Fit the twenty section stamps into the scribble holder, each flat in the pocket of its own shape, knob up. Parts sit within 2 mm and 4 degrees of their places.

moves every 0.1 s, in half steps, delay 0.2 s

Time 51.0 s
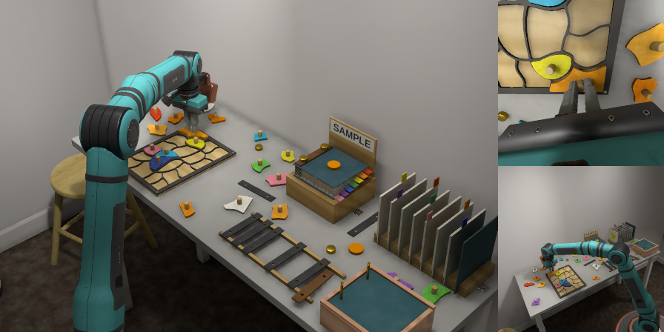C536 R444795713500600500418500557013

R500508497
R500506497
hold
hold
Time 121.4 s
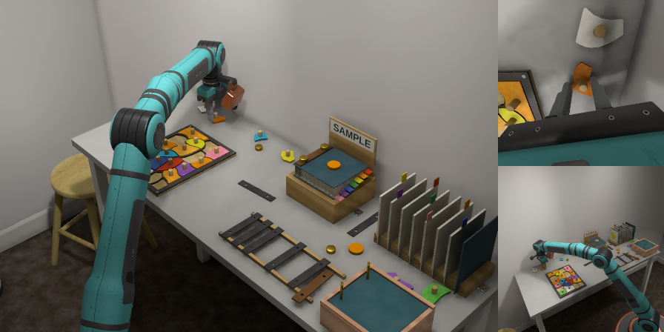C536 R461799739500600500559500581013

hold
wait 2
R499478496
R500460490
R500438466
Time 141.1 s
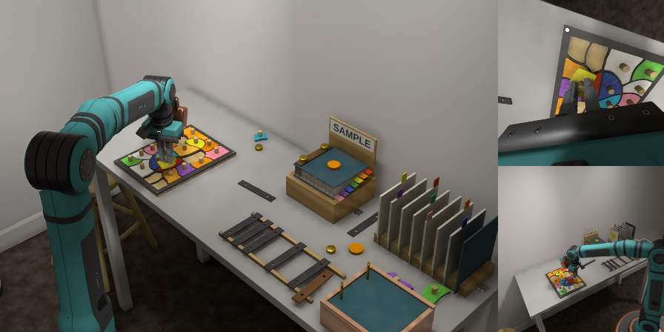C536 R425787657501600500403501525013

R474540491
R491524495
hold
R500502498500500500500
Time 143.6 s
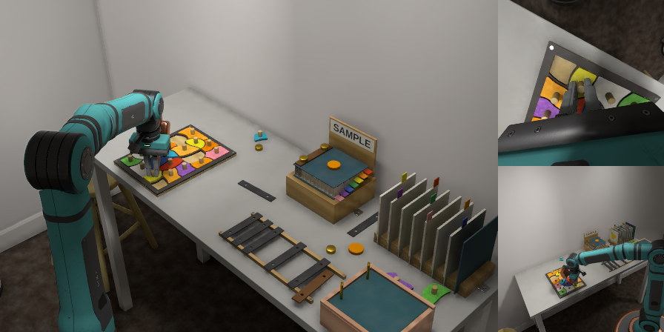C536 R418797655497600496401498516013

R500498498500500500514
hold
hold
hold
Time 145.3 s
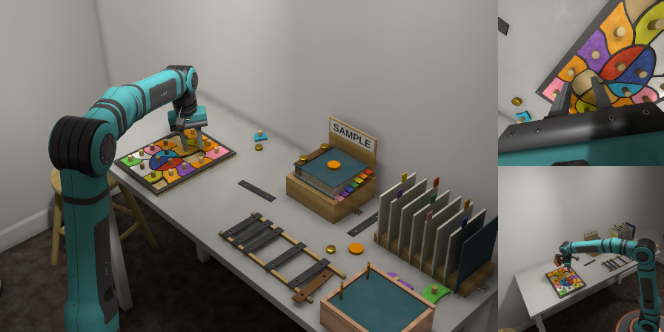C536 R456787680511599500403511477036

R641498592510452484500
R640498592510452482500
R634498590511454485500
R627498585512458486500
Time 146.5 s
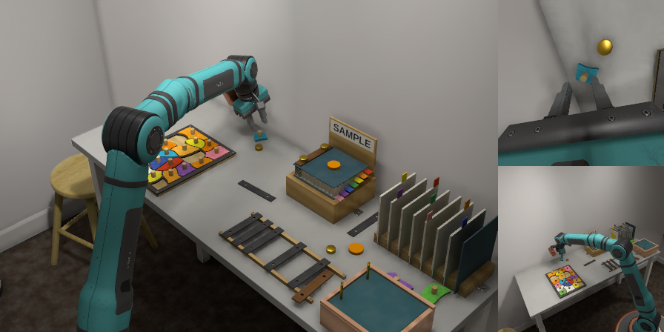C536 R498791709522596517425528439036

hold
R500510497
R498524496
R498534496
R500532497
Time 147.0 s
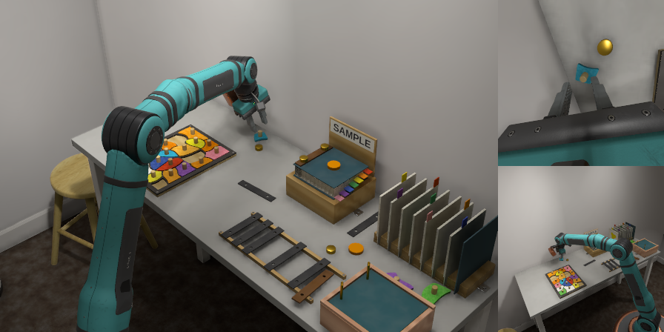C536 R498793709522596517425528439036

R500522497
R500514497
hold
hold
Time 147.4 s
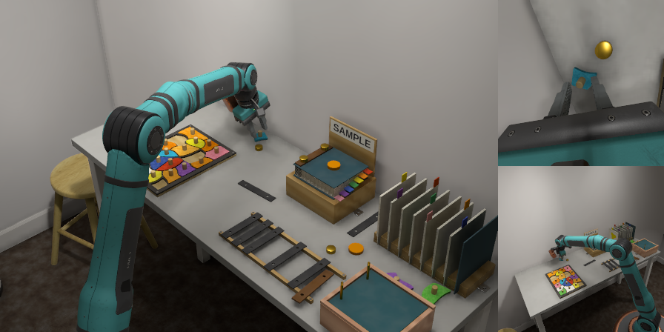C536 R498797709522596517425528439036

hold
R500496497500500500465
hold
hold
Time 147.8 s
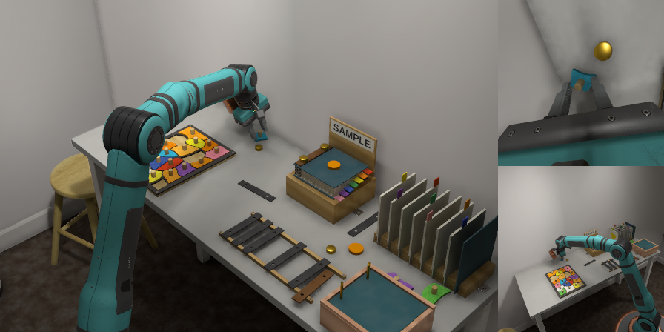C536 R498798709522596517425528439031

hold
R501496498
R501486498
R501480498
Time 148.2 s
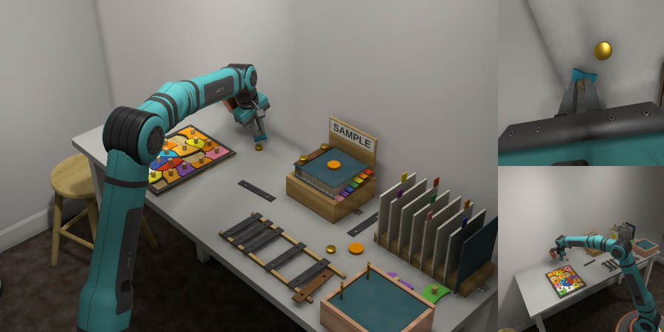C536 R498797709522596517425528439014

hold
hold
hold
hold
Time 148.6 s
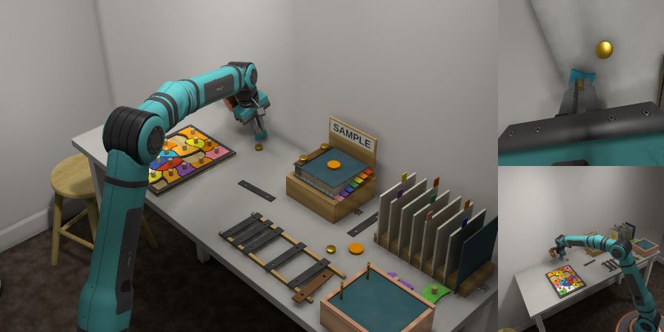C536 R498795709522596517425528439013

hold
hold
R500496497
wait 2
R498480496
R490462490500502500500
R468446469499516502500
R443442446497532503500
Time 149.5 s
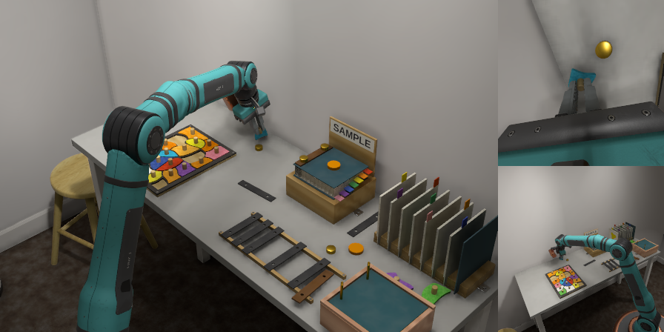C536 R498794709522596517425528439013

R426456429498556506500
R418472422497576508500
R416486422497590510500
R416494423498594510500
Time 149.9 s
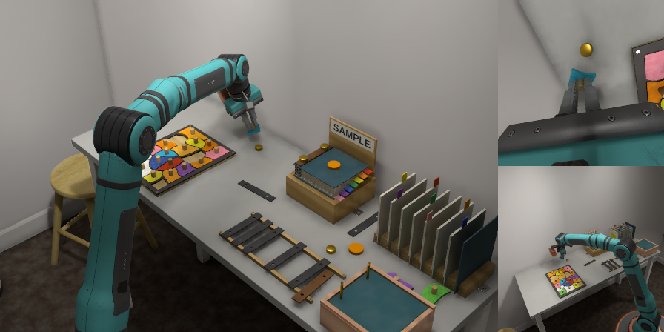C536 R489786701523597512414526455013

R415494422499596510500
R413494423500598510500
R414494423502598510500
R413494425501598512500
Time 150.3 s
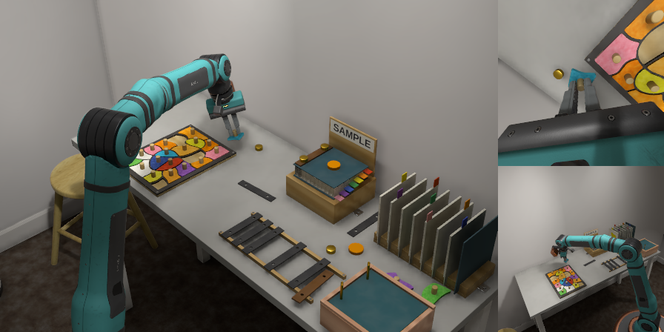C536 R476786689520598500402520504013

R413496425503598512500
R414496425504598511500
R413494428507598508500
R412494429508598507500
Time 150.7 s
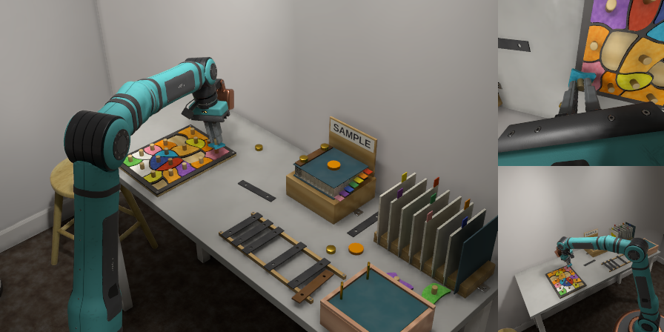C536 R460785676511599492421514560013

R412494430509598506500
R414496428509596504500
R415496430509596505500
R415496431509596504500
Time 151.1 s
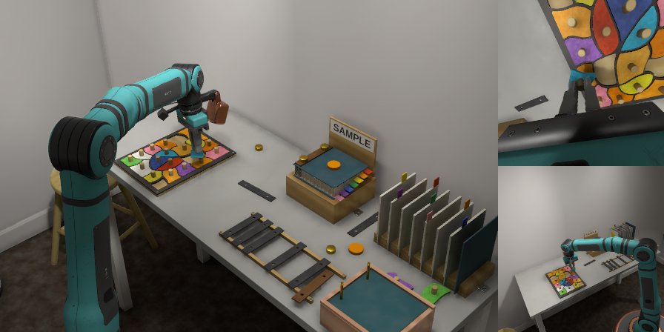C536 R448785666504600492458509590013

R414500430510596502500
R415508429510592499500
R424526436508574500500
R439542447506550499500
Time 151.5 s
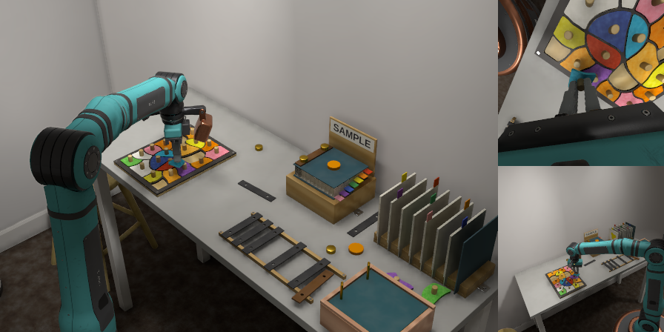C536 R434785655500600497510503599013

R462546467502526501500
R481540481
R495524491
hold
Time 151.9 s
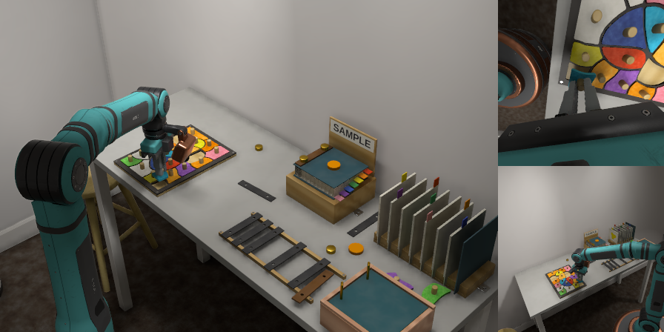C536 R425791647500600500537500593013

hold
hold
R499498498
hold
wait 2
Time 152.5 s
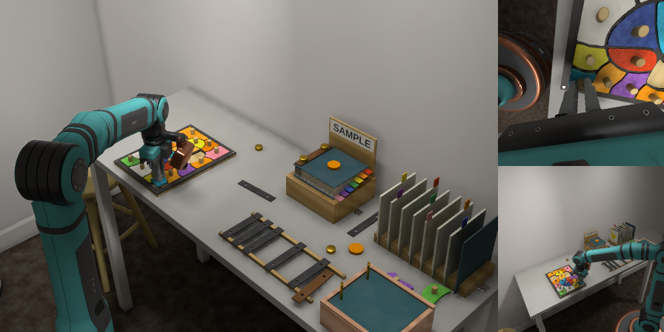C536 R424794647500600500537500593013

R499498498
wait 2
R499498498499500496500
R501498497499500492500
R501498497498500490500
R501496497499498492500
hold
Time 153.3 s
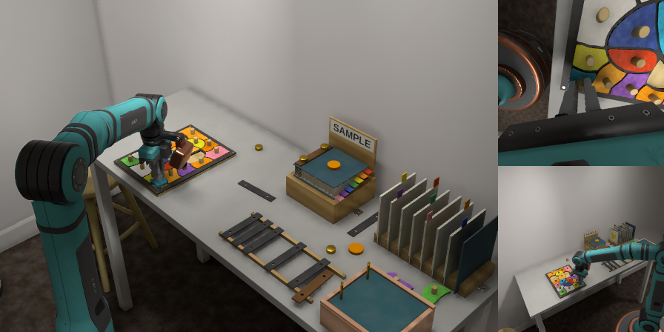C536 R424794647503600499537500593013

hold
hold
R499498498498500494500
R499498498496500491500
R499496498493500488500
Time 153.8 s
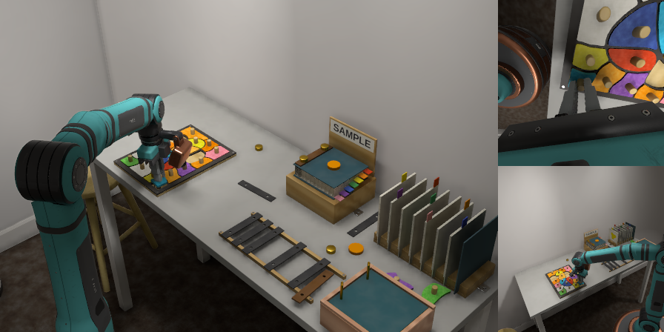C536 R425794647505600499537499593013

R499496498494500490500
hold
hold
hold
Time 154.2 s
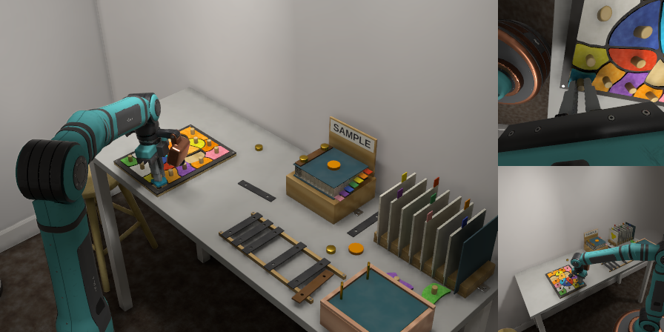C536 R424794647511599495536500593013

hold
R499498498499500496500
R499498498498500494500
R499498498497500493500
R500496496498500494500
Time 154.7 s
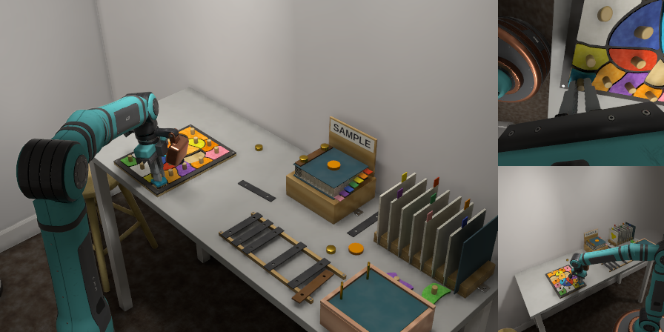C536 R424794647513599495536500593013

R499496496499500496500
hold
hold
hold
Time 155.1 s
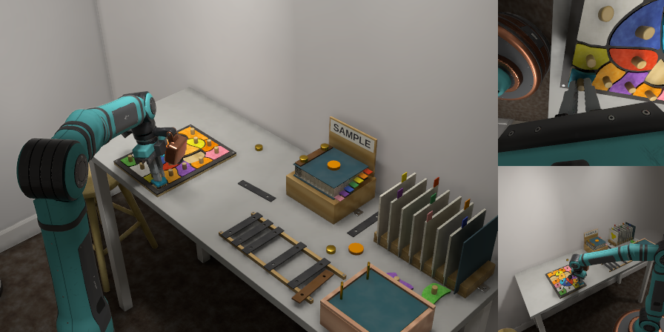C536 R424794647515599493537501593013

R501502497500498500500
R501504497
R501508497
R501508497
R501508497
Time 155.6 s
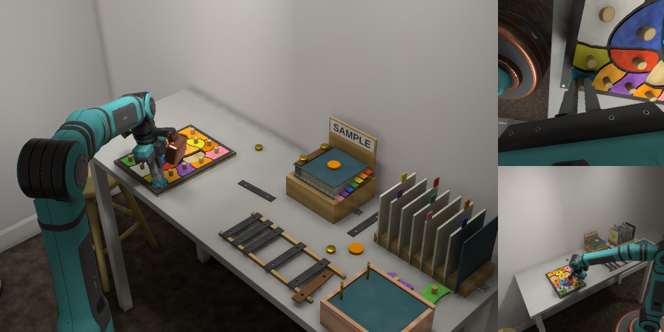C536 R424795647515599493536501593013

R501508497
hold
hold
hold
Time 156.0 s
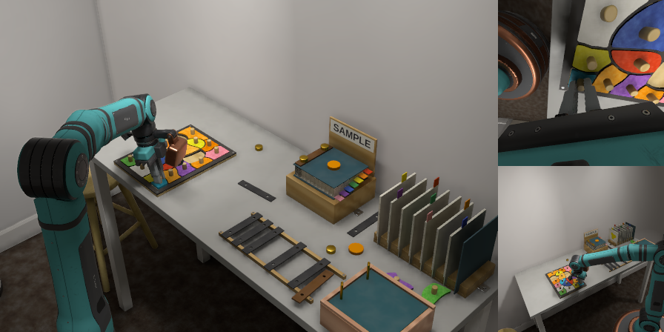C536 R424796647515599493536501593013

hold
R499498498500500500514
hold
hold
hold
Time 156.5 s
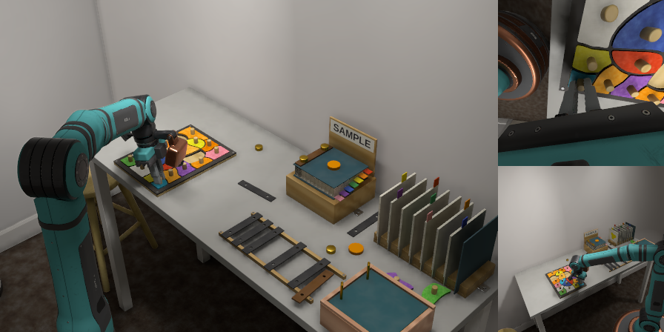C536 R424796647515599493536501593027

R503488497
R504472494
R528456483500496500500
R562446466500492500500
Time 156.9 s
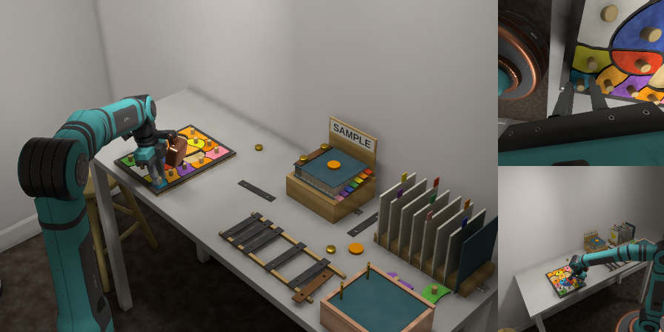C536 R425795647515599493536501593027

R602452447501478502500
R631468433501462502500
R648484426501444502509
R655492421501432504500
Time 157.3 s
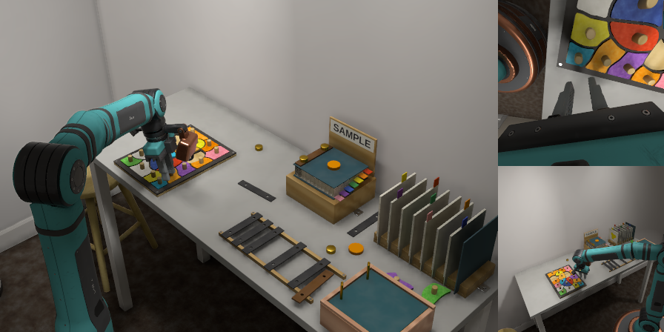C536 R441788639515599495523501597027

R656496420501426504500
R657498418500422504500
R657500419500422502500
R657500419500420502500
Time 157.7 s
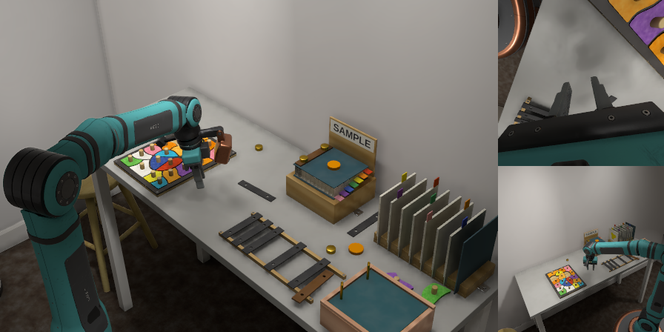C536 R466787627512599502482501598036

R657498418500420502500
R657498418499420502500
R655498416496420503500
R652498410496420502500
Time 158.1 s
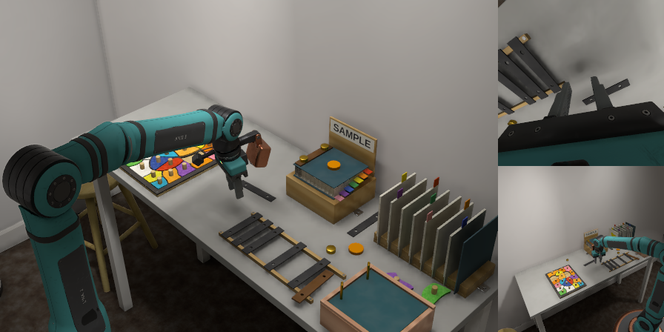C536 R488787616509599506446500584036

R649500404496420502500
R643500394496422501500
R638500388496422501500
R634498382496420500500
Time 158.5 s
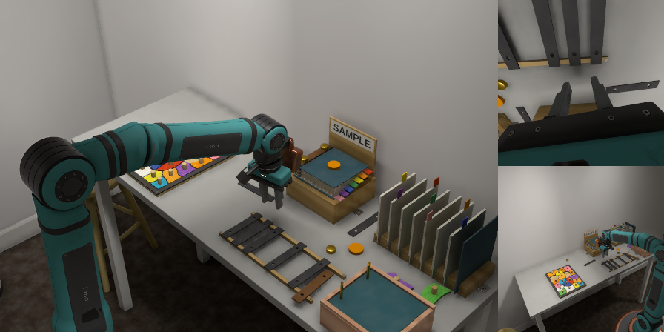C536 R512787601504600507415500553036

R632500379494420501500
R631498379494420500500
R630500379494420499500
R630500379494420499500
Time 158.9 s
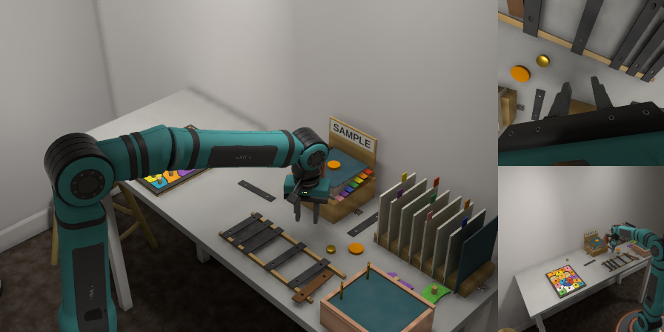C536 R533787582501600506401500512036

R630500378494420498500
R633500379494420497500
R630500378495426497500
R628500382494434498500
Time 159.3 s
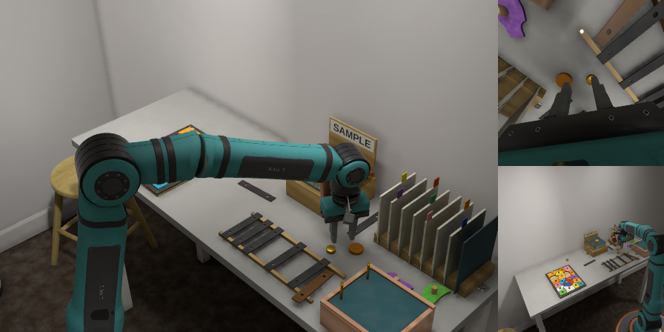C536 R554787563499600503405500469036

R615504392495448498500
R600512409497464498500
R572520432497480498500
R541526461
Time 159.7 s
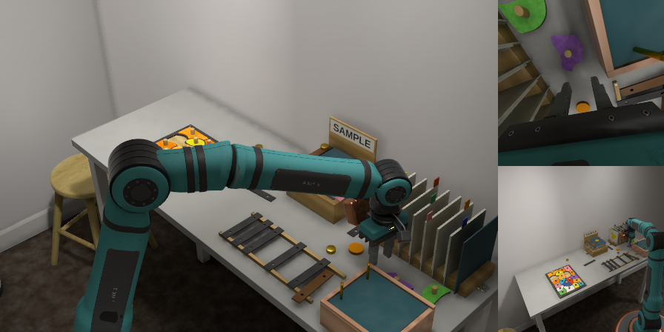C536 R573788546499600501420500440036

R518522481
R505514494
hold
hold
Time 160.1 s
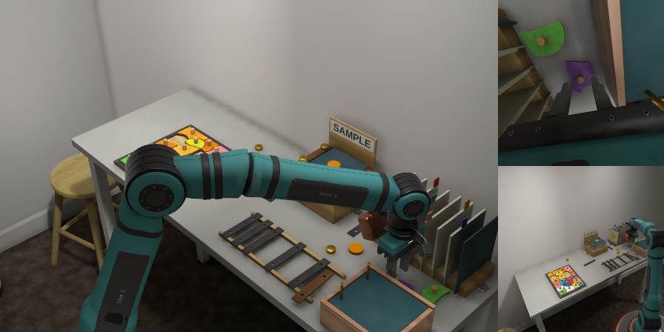C536 R579792540500600500422500437036

hold
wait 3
R495496503
hold
hold
